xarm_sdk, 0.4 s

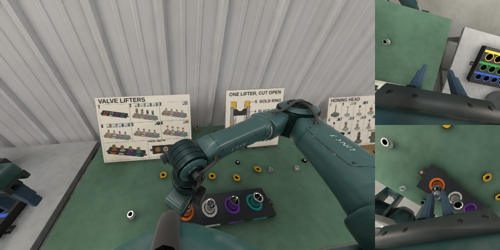R 264 -27 102, 0 0 -100, 76 -64 0, 17. L 289 380 173, 0 0 -100, 0 100 0, 50. Base. Head -7 38. Camera 115 -10 510, 78 -10 -62, -12 -99 0
right.set_servo_cartesian([263.7, -27.1, 102.3, -179.9, -0.1, 49.9])
right.set_gripper_position(130)
left.set_servo_cartesian([289.1, 379.9, 172.6, 180.0, -0.3, 180.0])
left.set_gripper_position(385)
base.move(0.0, 0.0, 0.0)
head.move(-7.0, 38.0)

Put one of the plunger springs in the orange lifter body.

right.set_servo_cartesian([265.1, -25.4, 86.4, -179.9, -0.1, 49.9])
right.set_gripper_position(4)
left.set_servo_cartesian([288.9, 379.6, 172.8, 180.0, -0.3, 180.0])
